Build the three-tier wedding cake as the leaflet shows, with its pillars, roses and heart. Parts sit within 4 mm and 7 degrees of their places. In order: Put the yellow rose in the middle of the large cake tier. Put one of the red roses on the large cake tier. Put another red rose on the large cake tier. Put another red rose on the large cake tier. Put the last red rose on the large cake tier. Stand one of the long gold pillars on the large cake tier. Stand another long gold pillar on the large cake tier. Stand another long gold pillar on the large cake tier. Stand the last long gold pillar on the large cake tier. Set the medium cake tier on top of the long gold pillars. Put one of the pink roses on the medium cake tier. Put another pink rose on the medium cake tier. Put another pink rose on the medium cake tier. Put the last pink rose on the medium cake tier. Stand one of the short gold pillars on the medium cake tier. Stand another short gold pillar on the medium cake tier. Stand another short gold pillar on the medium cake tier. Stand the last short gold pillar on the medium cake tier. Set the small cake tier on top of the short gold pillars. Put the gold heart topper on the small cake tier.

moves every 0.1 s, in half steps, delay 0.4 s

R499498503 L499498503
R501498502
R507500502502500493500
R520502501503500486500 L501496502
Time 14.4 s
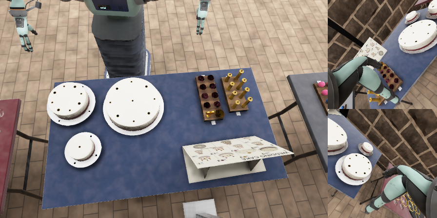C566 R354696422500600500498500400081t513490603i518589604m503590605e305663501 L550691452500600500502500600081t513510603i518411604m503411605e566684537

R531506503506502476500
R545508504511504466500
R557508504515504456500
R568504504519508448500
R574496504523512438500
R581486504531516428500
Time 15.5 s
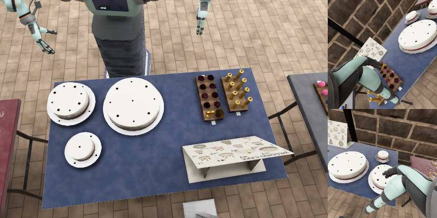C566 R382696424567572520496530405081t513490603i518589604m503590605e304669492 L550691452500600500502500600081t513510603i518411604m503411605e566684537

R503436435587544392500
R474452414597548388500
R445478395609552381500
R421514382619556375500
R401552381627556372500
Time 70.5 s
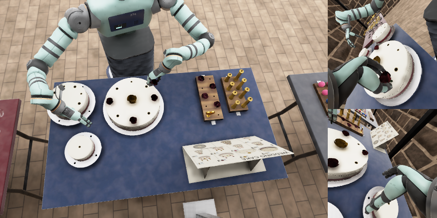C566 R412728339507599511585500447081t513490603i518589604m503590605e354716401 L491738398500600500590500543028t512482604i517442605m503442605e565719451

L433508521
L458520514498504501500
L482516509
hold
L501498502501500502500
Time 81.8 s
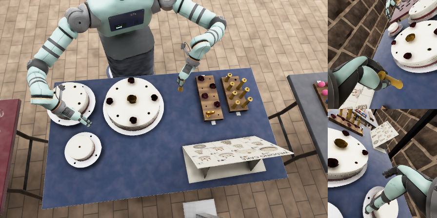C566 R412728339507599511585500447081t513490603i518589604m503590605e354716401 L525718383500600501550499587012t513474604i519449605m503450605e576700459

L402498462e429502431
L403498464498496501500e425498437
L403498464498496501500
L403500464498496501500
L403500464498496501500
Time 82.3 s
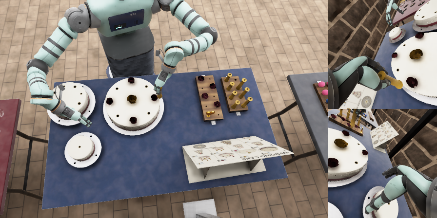C566 R412728339507599511585500447081t513490603i518589604m503590605e354716401 L497717372501600500546499589012t513474604i519449605m503450605e560698439

L405500464499496503500
L404500462498496501500
L404500462498494501500
L408502467
L433514476498498501500
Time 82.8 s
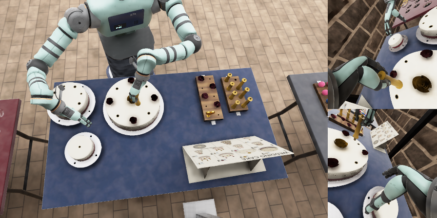C566 R412728339507599511585500447081t513490603i518589604m503590605e354716401 L470718362500600501543499590012t513474604i519449605m503450605e537695425

L460526485498498501500t503484495i498512496
L483518494
hold
hold
hold
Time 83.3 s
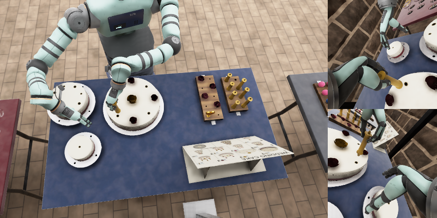C566 R412728339507599511585500447081t513490603i518589604m503590605e354716401 L449721353501600500540499592012t513474604i518449605m503450605e515693421

hold
hold
L503496503
L506496504
Lt501484494i500512495
hold
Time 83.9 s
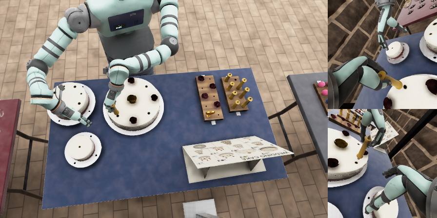C566 R412728339507599511585500447081t513490603i518589604m503590605e354716401 L448722353500600500540500592012t514474605i517449606m503450605e514693421

hold
L501520504500500504500
L501540504501500508500
L501540504
L501530504
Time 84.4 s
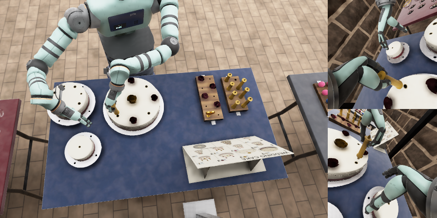C566 R412728339507599511585500447081t513490603i518589604m503590605e354716401 L449722353500600500540500592012t514474604i518449605m503450605e514693421

L500522504
L500520504
L501510504t500484495
hold
hold
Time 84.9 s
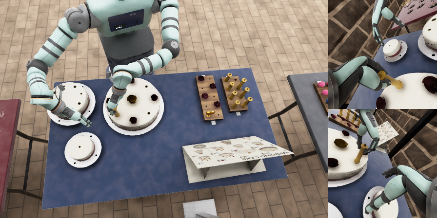C566 R412728339507599511585500447081t513490603i518589604m503590605e354716401 L449732353497600501540501592012t514474604i518449605m503450605e516700422

hold
Lt501492498i499506498m500502499
L501494504t501500500i500499500m500501500
Lt500501500m500499500
Lt500501500i500498500m500498500
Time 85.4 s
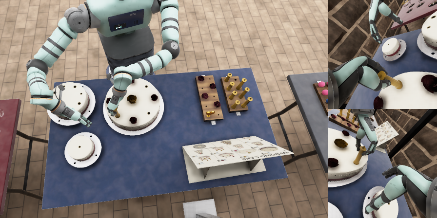C566 R412728339507599511585500447081t513490603i518589604m503590605e354716401 L449734353497600501540501592012t512474604i518450605m503450605e516701422

Lt500501500i500498500m500497500
Lt500502500i500497500m500497500
Lt500508500i500492500m500491500
Lt500510500i500489500m500488500
hold
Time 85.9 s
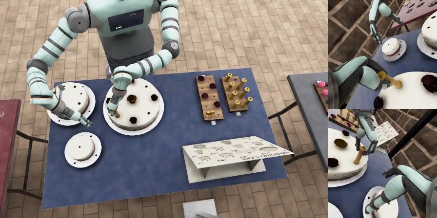C566 R412728339507599511585500447081t513490603i518589604m503590605e354716401 L449734353497600501540501592017t513477605i518447605m503448605e516701422

Lm501494500
Li500498500
L501492502
L501470502
L504444505
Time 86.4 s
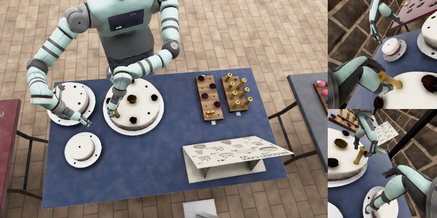C566 R412728339507599511585500447081t513490603i518589604m503590605e354716401 L449734353497600501540501592038t513486605i518436605m503435605e516701422

L521430511500496500500
L542432516500490500500
L569460525500484500500
L591490532500480500500
L601504534502480499500
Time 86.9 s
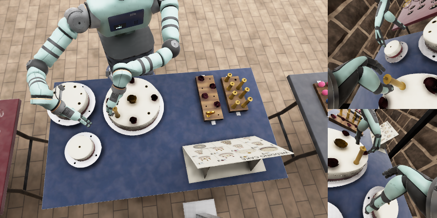C566 R412728339507599511585500447081t513490603i518589604m503590605e354716401 L450724354497600500539501592040t513487605i518435605m504434605e518696421

L603508534502478499500
L603508534502478499500
L601508534502478499500
L601508534502478499500
L601508534502478499500
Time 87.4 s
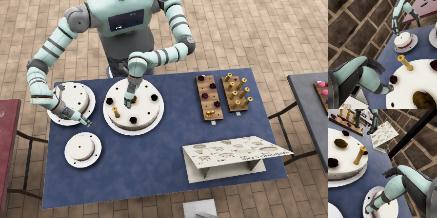C566 R412728339507599511585500447081t513490603i518589604m503590605e354716401 L474720361497600499521501598040t513487605i518435605m504434605e539696426

L603506534502478499500
L602506532502478499500
L600508532502478499500
L601508534502478499500
L601508534501478497500
